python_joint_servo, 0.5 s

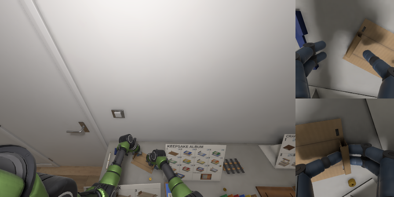R joints -33 14 52 25 -47 124, 441 30 8, -6 -20 -98, -26 -94 21, 8, tips 0 -12 128, 12 12 129, -12 13 130. L joints 4 4 73 30 -77 86, 477 219 55, -1 19 -98, 11 -98 -19, 70, tips 0 44 144, 12 -43 145, -12 -43 145. Torso joints 831. Base. Camera 115 18 1043, 72 15 -67, 20 -98 0
right.servo_j([-0.575, 0.236, 0.911, 0.441, -0.816, 2.165])
right.gripper.move(0.008)
right.move_thumb(0.000, -0.012, 0.128)
right.move_index(0.012, 0.012, 0.129)
right.move_middle(-0.012, 0.013, 0.130)
left.servo_j([0.062, 0.075, 1.270, 0.518, -1.344, 1.496])
left.gripper.move(0.070)
left.move_thumb(0.000, 0.044, 0.144)
left.move_index(0.012, -0.043, 0.145)
left.move_middle(-0.012, -0.043, 0.145)
torso.move(0.831)
base.move(0.000, 0.000, 0.000)

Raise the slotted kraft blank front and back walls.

right.servo_j([-0.608, 0.311, 0.802, 0.313, -0.683, 2.506])
right.gripper.move(0.000)
right.move_thumb(0.000, -0.010, 0.126)
right.move_index(0.012, 0.009, 0.128)
right.move_middle(-0.012, 0.009, 0.129)
left.servo_j([-0.008, 0.108, 1.199, 0.567, -0.888, 2.135])
left.move_thumb(0.000, 0.043, 0.144)
left.move_middle(-0.012, -0.043, 0.146)
